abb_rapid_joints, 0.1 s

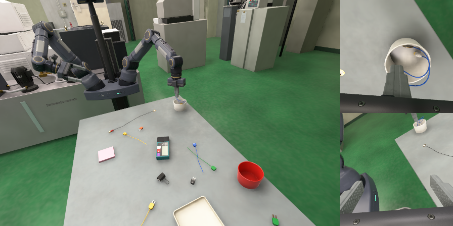R joints 1 12 -6 107 44 78 84, 386 -102 287, -7 89 -45, 94 -10 -33, 110. L joints 31 39 6 65 -18 65 -57, 534 483 98, 8 -5 -100, 58 82 0, 0. Torso joints 532. Base. Camera 1496 272 601, -83 13 -54, 21 98 -8
T_ROB_R: MoveAbsJ [1.2,11.9,-6.4,107.2,44.5,78.0,84.1], vmax, fine, tool0;
T_ROB_R: g_MoveTo 110.0;
T_ROB_L: MoveAbsJ [31.5,39.4,5.8,65.1,-18.3,64.5,-57.0], vmax, fine, tool0;
T_ROB_L: g_MoveTo 0.0;
Set_torso [531.7];
Set_base [0.0,0.0,0.0];

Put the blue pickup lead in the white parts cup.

T_ROB_L: MoveAbsJ [32.9,42.3,8.2,62.0,-20.7,68.2,-71.1], vmax, fine, tool0;
